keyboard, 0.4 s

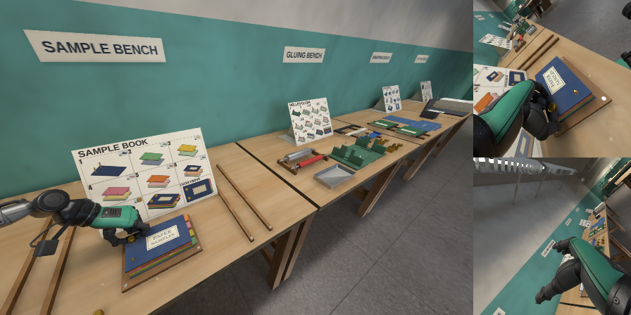R 302 -123 93, -52 -8 85, 84 -20 50, 96, tips 15 -12 123, 21 106 124, 4 106 125, -13 107 122, -28 104 102. L -307 468 276, 1 100 1, -90 1 -43, 9, tips 18 -30 106, 18 -63 108, 6 -45 70, -10 -42 62, -21 -40 56. Base. Camera 1336, 1 53 85, 100 -1 0

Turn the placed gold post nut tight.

L> x9 thumb -3 -5 -2 index 2 5 -2
